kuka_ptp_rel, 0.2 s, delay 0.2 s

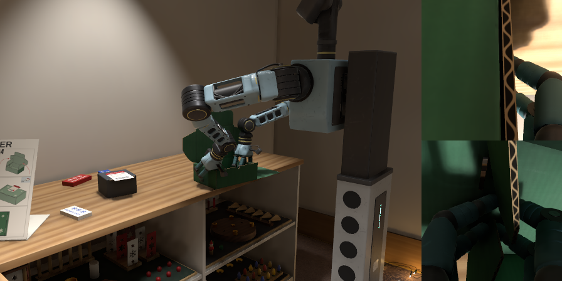R joints 69 30 -98 86 76 -65 -33, 469 -90 775, 0 12 -99, -4 99 12, 0, tips 18 1 127, 19 15 130, -19 6 126, -19 -11 127. L joints 78 37 -119 106 20 -54 8, 518 120 797, 64 -8 -77, 13 99 0, 15, tips 19 13 130, 19 -18 130, -19 -17 130, -19 12 131. Torso joints 707. Base. Camera -527 1220 1230, 66 -73 -18, -74 -67 0

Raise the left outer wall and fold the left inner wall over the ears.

R: PTP_REL {A1 -0.01, A2 -0.10, A3 0.02, A4 -0.19, A5 0.08, A6 -0.02, A7 -0.12}
L: PTP_REL {A1 -1.09, A2 0.15, A3 0.12, A4 -0.57, A5 -2.36, A6 0.58, A7 1.29}
L: GRIP(13.6)
